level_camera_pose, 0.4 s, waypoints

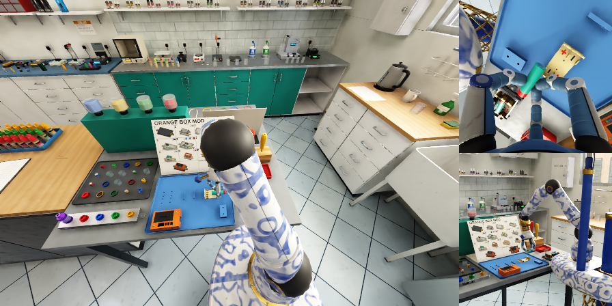R -50 649 357, 4 95 -30, -9 31 95, 10, tips 0 -23 133, 5 5 133, -7 6 132. Base. Camera 717, 0 73 68, 100 0 0
R488662339504595470491531595010t500500500i500500500m500500500 B500500500

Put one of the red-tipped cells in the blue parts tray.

R451662339501598482491518598000t500508496i495493495m506494495
